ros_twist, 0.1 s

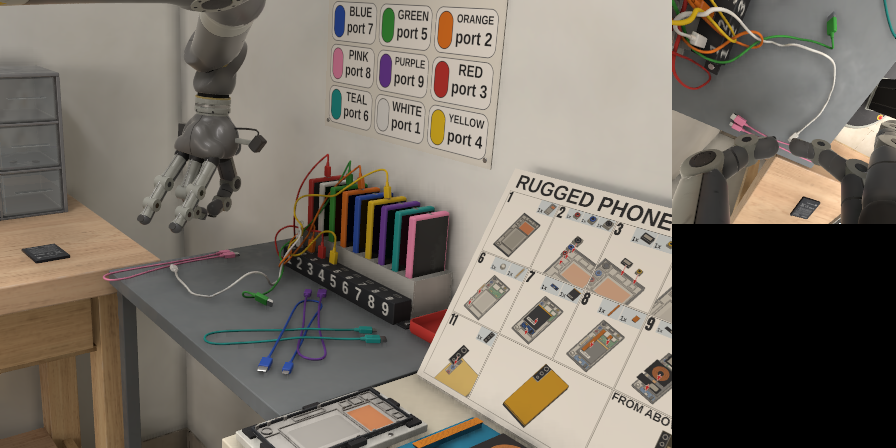R 659 65 103, -7 1 -100, -99 -12 7, 12, tips 0 -19 158, 30 122 159, 0 16 160, -30 125 157. Base. Camera -263 -810 473, 80 53 -29, 56 -83 4

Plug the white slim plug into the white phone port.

twist: {linear: {x: -0.080, y: 0.069, z: -0.075}, angular: {x: 0.80, y: 0.00, z: -0.79}}
gripper: {position: 0.012}
thumb: {thumb_x: 0.000, thumb_y: 0.000, thumb_z: 0.000}
index: {index_x: 0.000, index_y: 0.000, index_z: 0.000}
middle: {middle_x: 0.000, middle_y: 0.000, middle_z: 0.000}
ring: {ring_x: 0.000, ring_y: 0.000, ring_z: 0.000}
cmd_vel: {linear: {x: 0.000, y: 0.000}, angular: {z: 0.00}}
